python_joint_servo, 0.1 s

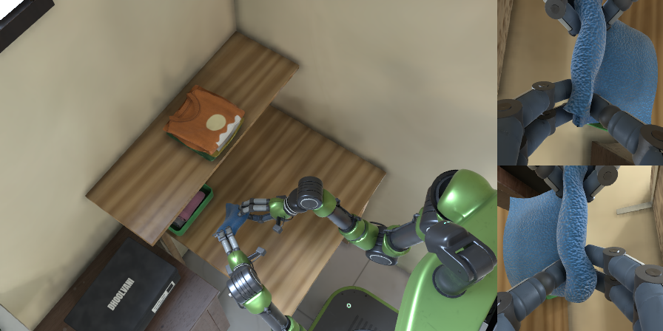R joints -15 7 130 18 -106 -3, 572 -13 1016, 80 53 -29, 34 0 94, 9, tips 0 -16 145, 12 10 148, -12 10 147. L joints -5 6 131 23 -109 -9, 573 72 1017, 80 -53 -29, -34 0 -94, 5, tips 0 12 146, 12 -12 148, -12 -10 148. Torso joints 548. Base. Camera 190 402 2493, 28 -34 -90, -82 -58 -4
right.servo_j([-0.259, 0.130, 2.263, 0.308, -1.849, -0.050])
right.gripper.move(0.009)
right.move_thumb(0.000, -0.016, 0.145)
right.move_index(0.012, 0.010, 0.148)
right.move_middle(-0.012, 0.010, 0.147)
left.servo_j([-0.092, 0.113, 2.291, 0.395, -1.903, -0.159])
left.gripper.move(0.005)
left.move_thumb(0.000, 0.012, 0.146)
left.move_index(0.012, -0.012, 0.148)
left.move_middle(-0.012, -0.010, 0.148)
torso.move(0.548)
base.move(0.000, 0.000, 0.000)

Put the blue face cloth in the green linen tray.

right.servo_j([-0.246, 0.140, 2.210, 0.295, -1.764, -0.099])
right.gripper.move(0.000)
right.move_thumb(0.000, -0.002, 0.140)
right.move_index(0.012, -0.004, 0.143)
right.move_middle(-0.012, -0.003, 0.142)
left.servo_j([-0.090, 0.123, 2.236, 0.382, -1.813, -0.202])
left.gripper.move(0.000)
left.move_thumb(0.000, -0.005, 0.139)
left.move_index(0.012, 0.002, 0.142)
left.move_middle(-0.012, 0.003, 0.142)
